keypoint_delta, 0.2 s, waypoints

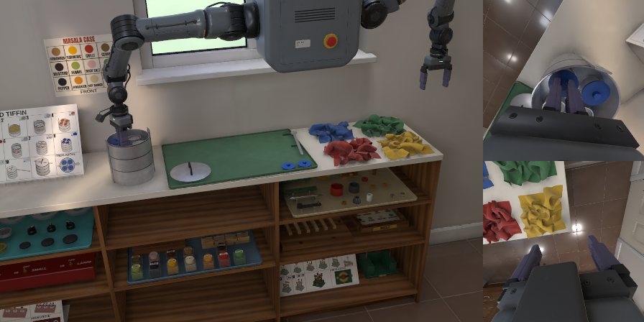R 775 698 2006, 0 100 0, 98 0 22, 94. L -501 812 1784, -4 100 -3, -62 0 79, 14. Base. Camera 1822, -2 45 89, 100 4 0

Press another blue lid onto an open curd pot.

R501499500 L500493500508500489491500511 B500500500
